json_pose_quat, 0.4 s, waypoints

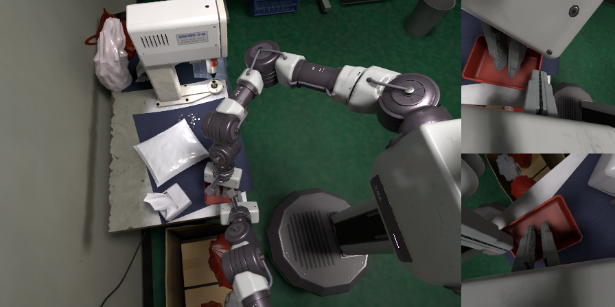R 486 -173 7, 14 33 -93, 93 -38 0, 13. L 431 -171 22, -7 -70 -71, -100 10 0, 1. Camera 478 28 868, -5 -38 -92, -99 15 -1
{"right": {"position": [0.486, -0.173, 0.007], "rotation": [0.102, -0.816, -0.547, -0.153], "gripper": 0.013}, "left": {"position": [0.431, -0.171, 0.022], "rotation": [0.284, 0.620, -0.685, 0.257], "gripper": 0.001}}

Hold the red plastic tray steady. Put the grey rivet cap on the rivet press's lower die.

{"right": {"position": [0.487, -0.172, 0.004], "gripper": 0.008}, "left": {"rotation": [0.284, 0.620, -0.684, 0.258], "gripper": 0.000}}
